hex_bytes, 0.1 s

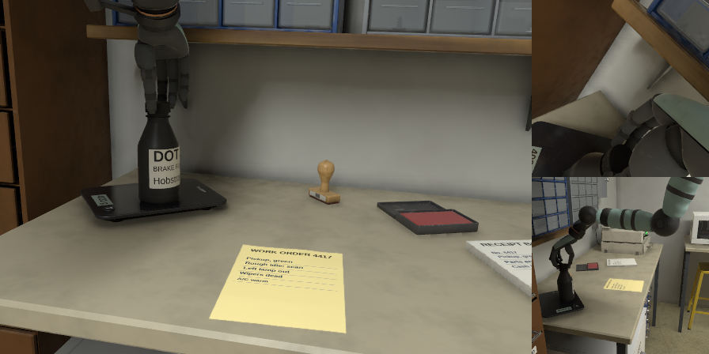R -177 91 791, 1 100 1, -11 0 99, 29, tips 16 26 123, 22 68 124, 5 72 124, -12 62 121, -32 64 109. Base. Camera 1170, 1 25 97, 100 -4 0

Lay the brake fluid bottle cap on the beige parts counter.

8037FA8027FE7F56B6DA5800800800800800800800800800800800800800800800800800800
